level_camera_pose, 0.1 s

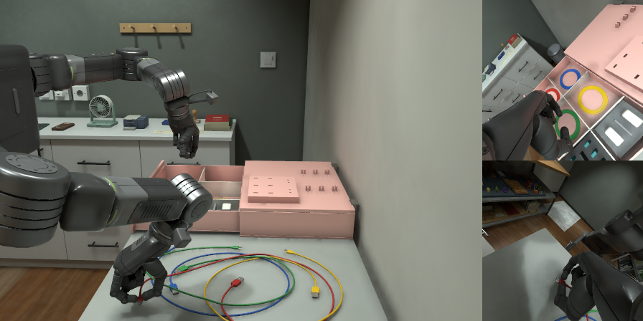R -191 496 667, 3 100 0, -98 3 -18, 1, tips 18 35 106, 20 57 107, 7 45 62, -10 43 56, -22 42 50. L -149 359 1115, -6 97 -25, -21 -26 -94, 11, tips 17 -29 106, 17 -66 108, 6 -43 74, -10 -40 66, -22 -39 59. Base. Camera 1324, 0 31 95, 100 0 0
R452624417503600500402503482001t500500500i500500500m500500500r500500500l500500500 L463590529494597475479474406011t500500500i500500500m500500500r500500500l500500500 B500500500

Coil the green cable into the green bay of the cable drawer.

R449629418501600500401501487000t501509496i501492496r500499500l501500500 Lt500499499m500500499r500500499l500500499
